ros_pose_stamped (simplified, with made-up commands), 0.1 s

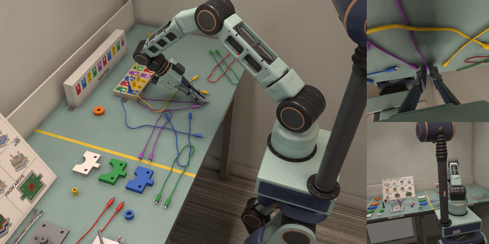R 401 -208 953, -68 -22 -70, 30 -95 0, 10. Base. Camera 25 926 1928, 27 -68 -68, -93 -36 0
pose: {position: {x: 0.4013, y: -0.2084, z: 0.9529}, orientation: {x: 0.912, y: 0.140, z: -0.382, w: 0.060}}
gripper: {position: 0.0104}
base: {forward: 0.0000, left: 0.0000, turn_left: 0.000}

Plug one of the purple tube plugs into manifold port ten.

pose: {position: {x: 0.4013, y: -0.2084, z: 0.9589}, orientation: {x: 0.912, y: 0.140, z: -0.382, w: 0.059}}
gripper: {position: 0.0000}
